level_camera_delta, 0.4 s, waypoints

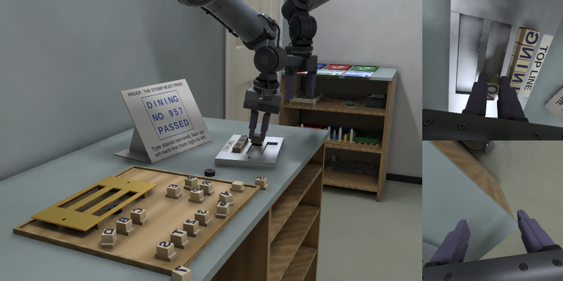R 287 269 1471, 0 100 0, 87 0 48, 74. L 124 335 1206, -14 99 4, -96 -14 24, 20. Base. Camera 382, 0 28 96, 100 1 0

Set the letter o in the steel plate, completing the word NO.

R500500500 L503506500498500494490 B500500500
